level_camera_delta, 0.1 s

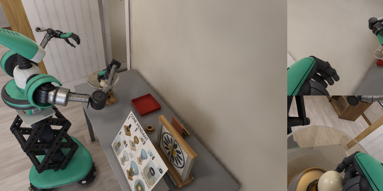R -287 963 1225, -1 100 1, -93 -2 36, 33, tips 16 13 124, 15 79 125, 6 44 71, -10 40 63, -21 40 57. L -547 804 1533, 62 77 -11, -76 63 13, 35, tips 15 -22 124, 21 -72 125, 4 -72 125, -12 -72 121, -28 -75 109. Base. Camera 1141, 1 66 75, 100 -2 0

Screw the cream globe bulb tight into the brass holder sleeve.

R500499499500500500485t501520497i502482497m500500497r500500498l500500498 L500500499500500500499t500501500m500500500r500500500 B500500500
